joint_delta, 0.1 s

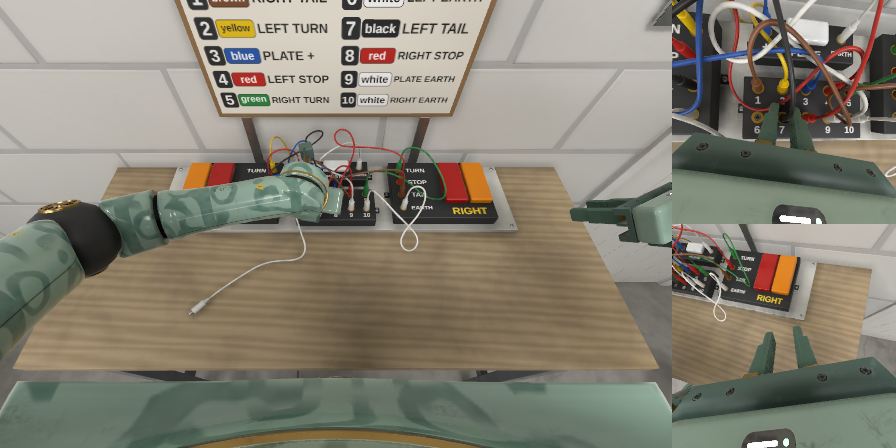R joints 85 101 -101 127 86 -42 16, 386 -402 210, 56 24 -79, 41 -91 1, 26. L joints 57 19 -85 90 49 -82 92, 513 35 61, 53 -9 -84, -18 -98 0, 16. Torso joints 432. Base. Head 0 57. Camera 107 -1 605, 54 0 -84, 0 -100 0

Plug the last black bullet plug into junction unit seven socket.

R500499499499500501499500 L501500500503500492503508 B500500500
